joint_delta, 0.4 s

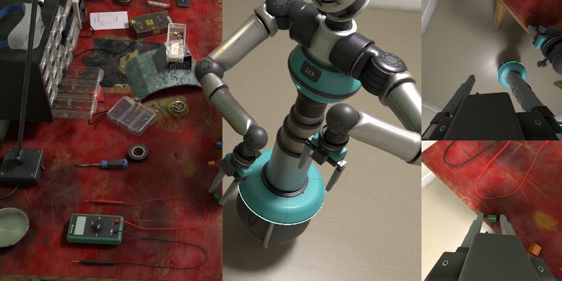R joints 60 15 -86 96 32 -88 87, 452 19 19, 49 -6 -87, -11 -99 0, 38. L joints 99 65 -80 120 103 -104 57, 332 230 246, 0 0 -100, 0 -100 0, 80. Torso joints 194. Camera 1071 483 1274, -47 -39 -79, -72 69 8

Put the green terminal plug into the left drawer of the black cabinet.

R500500500500500500500462
